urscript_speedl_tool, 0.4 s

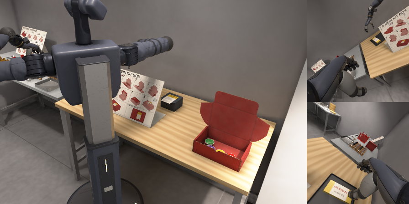R -211 690 1764, -19 98 -6, -91 -15 38, 76, tips 15 2 124, 21 92 125, 4 92 125, -12 93 121, -28 94 108. L -676 520 1365, 4 100 9, -42 10 -90, 66, tips 15 -6 124, 21 -87 125, 4 -87 125, -12 -88 122, -28 -90 109. Base. Camera 1696, 1 50 87, 100 -2 0

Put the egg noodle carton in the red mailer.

speedl(in_tool([-0.029, -0.031, 0.218, 0.00, 0.00, 0.00]), a=5) # right
rq_move(54) # right
set_thumb([0.000, 0.000, 0.000]) # right
set_index([0.000, 0.000, 0.000]) # right
set_middle([0.000, 0.000, 0.000]) # right
set_ring([0.000, 0.000, 0.000]) # right
set_little([0.000, 0.000, 0.000]) # right
speedl(in_tool([0.000, 0.000, 0.000, 0.00, 0.00, 0.00]), a=5) # left
rq_move(80) # left
set_thumb([0.000, 0.000, 0.000]) # left
set_index([0.000, 0.000, 0.000]) # left
set_middle([0.000, 0.000, 0.000]) # left
set_ring([0.000, 0.000, 0.000]) # left
set_little([0.000, 0.000, 0.000]) # left
set_base([0.000, 0.000, 0.000])
